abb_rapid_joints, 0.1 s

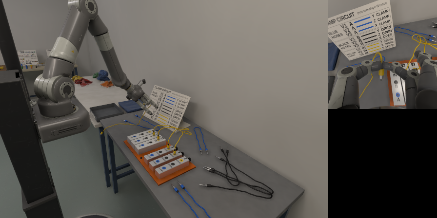R joints -34 30 -11 133 34 -32 111, 610 156 1133, 72 2 -70, -17 -97 -20, 0, tips 0 -13 159, 30 94 176, 0 8 161, -30 98 175. Torso joints 983. Base. Camera -30 -865 1619, 56 72 -41, 80 -60 3
MoveAbsJ [-33.8,29.7,-11.5,132.9,34.2,-31.7,110.5], vmax, fine, tool0;
g_MoveTo 0.0;
Set_thumb [0.0,-12.8,158.9];
Set_index [30.3,94.0,176.1];
Set_middle [0.0,7.8,161.5];
Set_ring [-30.3,98.3,175.4];
Set_torso [982.9];
Set_base [0.0,0.0,0.0];

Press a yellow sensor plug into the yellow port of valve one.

MoveAbsJ [-40.0,36.4,-13.0,134.9,46.6,-48.9,115.4], vmax, fine, tool0;
g_MoveTo 0.2;
Set_thumb [0.0,4.3,147.3];
Set_index [30.3,94.1,176.0];
Set_middle [0.0,-18.9,142.0];
Set_ring [-30.3,98.2,175.4];
Set_base [0.1,0.0,0.0];
